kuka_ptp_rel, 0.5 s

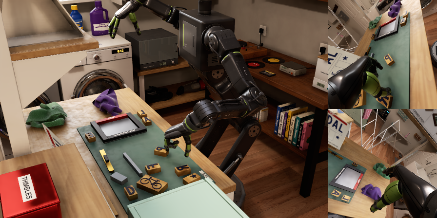R joints 119 9 -79 95 -96 101 -95, 424 52 398, 0 0 -100, 100 0 0, 96, tips 15 -12 123, 21 106 124, 4 106 125, -13 107 122, -28 104 102. L joints -4 57 27 83 88 -87 -64, 375 521 65, 3 -1 -100, -69 73 -3, 41, tips 15 -8 124, 15 -85 125, 6 -44 75, -10 -40 66, -21 -39 60. Torso joints 457. Base. Camera 790 1551 788, -30 -84 -44, -94 34 -2

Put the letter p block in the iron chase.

L: PTP_REL {A1 1.77, A2 -1.52, A3 -4.01, A4 9.51, A5 -3.09, A6 3.00, A7 11.67}
L: GRIP(41.1)
